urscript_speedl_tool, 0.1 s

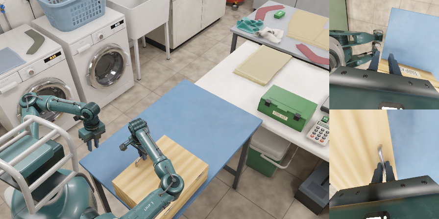R -142 1127 792, 3 100 -4, -74 5 67, 10. L -368 1060 804, -13 98 -15, 67 20 71, 25. Base. Camera 2084, -3 72 70, 100 4 0

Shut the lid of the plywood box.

speedl(in_tool([0.000, 0.003, 0.013, 0.03, 0.01, 0.00]), a=5) # right
rq_move(239) # right
speedl(in_tool([0.000, 0.000, 0.000, 0.00, 0.00, 0.00]), a=5) # left
rq_move(197) # left
set_base([0.000, 0.000, 0.00])
